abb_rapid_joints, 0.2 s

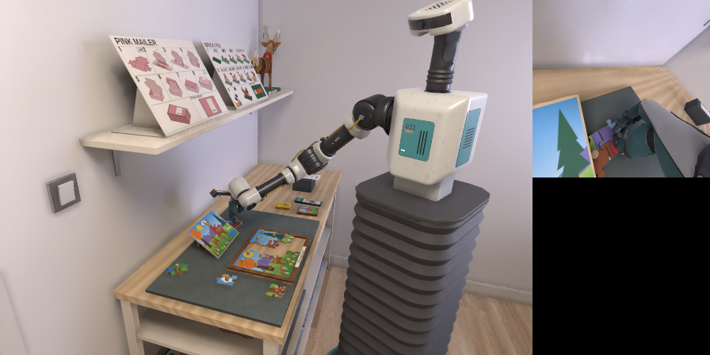R joints -9 48 68 15 -78 114, 218 -683 38, 0 0 -100, -50 -87 0, 4, tips 15 37 124, 24 55 126, 6 57 125, -10 41 60, -21 40 54. Torso joints 431. Base. Camera 971 403 742, -61 -71 -36, -76 65 1
MoveAbsJ [-8.8,47.5,67.9,15.4,-78.3,113.9], vmax, fine, tool0;
g_MoveTo 3.9;
Set_thumb [15.1,37.4,124.4];
Set_index [23.7,55.2,125.6];
Set_middle [6.3,57.3,125.0];
Set_ring [-10.0,40.7,59.6];
Set_little [-21.4,40.4,53.8];
Set_torso [431.0];
Set_base [0.0,0.0,0.0];

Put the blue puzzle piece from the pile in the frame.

MoveAbsJ [-12.6,50.0,68.4,18.5,-75.9,115.0], vmax, fine, tool0;
g_MoveTo 0.0;
Set_thumb [15.4,43.4,122.6];
Set_index [23.4,53.1,124.2];
Set_middle [6.2,55.1,124.0];
Set_ring [-10.4,41.1,59.1];
Set_little [-21.0,40.4,53.4];
Set_base [-0.1,0.0,0.0];
